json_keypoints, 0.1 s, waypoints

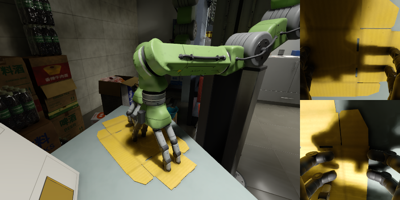R 448 -61 8, 10 0 -99, -99 -2 -10, 49, tips 18 -31 130, 18 35 132, -18 35 131, -18 -31 131. L 511 74 13, 1 0 -100, -2 100 0, 126, tips 19 75 146, 18 -75 146, -18 -74 146, -18 74 146. Base. Camera 722 330 304, -57 -73 -38, -78 62 -2
{"right": {"points": [435.7, -61.3, 127.9, 482.3, -60.5, 12.0, 413.3, -61.8, 5.0], "thumb": [18.4, -30.9, 130.4], "index": [18.4, 34.5, 131.7], "middle": [-18.4, 35.2, 131.4], "ring": [-18.4, -30.5, 130.6]}, "left": {"points": [510.0, 73.9, 133.3, 509.9, 147.1, 13.4, 512.9, 1.1, 13.2], "thumb": [18.8, 74.5, 146.2], "index": [18.4, -75.0, 146.1], "middle": [-18.4, -74.4, 146.5], "ring": [-18.4, 74.2, 146.4]}, "base": [0.0, 0.0, 0.000]}

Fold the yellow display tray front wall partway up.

{"right": {"points": [451.5, -60.7, 146.6, 492.4, -60.0, 30.3, 436.3, -60.6, 24.3], "thumb": [18.4, -31.0, 131.2], "index": [18.4, 29.5, 129.7], "middle": [-18.4, 30.1, 130.1], "ring": [-18.4, -30.8, 130.9]}, "left": {"points": [505.9, 75.8, 119.0, 505.7, 145.4, -1.0, 505.5, 6.0, -0.9], "thumb": [18.7, 66.7, 148.5], "index": [18.4, -65.0, 149.7], "middle": [-18.4, -68.1, 149.0], "ring": [-18.4, 71.4, 147.7]}, "base": [0.0, 0.6, 0.001]}
